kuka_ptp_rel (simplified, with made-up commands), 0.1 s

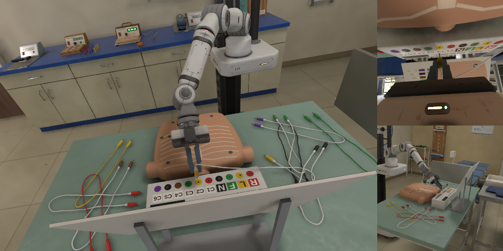R joints 33 68 52 62 26 -79, 847 -400 900, 79 -4 -62, 6 100 0, 11. Torso joints 499. Base. Camera 1243 -415 1374, -79 3 -62, 15 98 -14

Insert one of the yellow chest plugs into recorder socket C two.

PTP_REL {A1 -0.10, A2 0.19, A3 0.06, A4 0.41, A5 -0.19, A6 -0.41}
GRIP(0.4)
